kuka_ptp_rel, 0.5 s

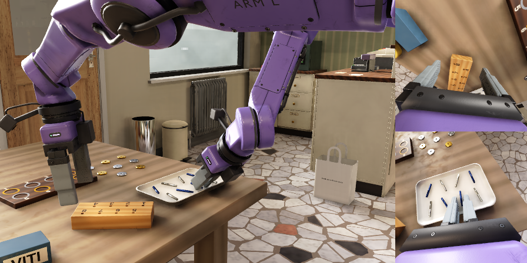R joints 103 17 41 109 -118 -79 -24, 532 -132 22, 68 -21 -70, -30 -95 0, 15. L joints 94 4 50 37 -22 -89 -98, 641 118 71, -10 -7 -99, 55 -83 0, 94. Torso joints 756. Camera 119 546 322, 52 -83 -23, -85 -53 0

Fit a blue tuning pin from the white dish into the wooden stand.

R: PTP_REL {A1 0.02, A2 0.00, A3 -0.01, A4 0.05, A5 0.00, A6 -0.04, A7 0.05}
R: GRIP(13.4)
L: PTP_REL {A1 0.09, A2 0.08, A3 -0.02, A4 0.21, A5 -0.04, A6 0.09, A7 0.04}
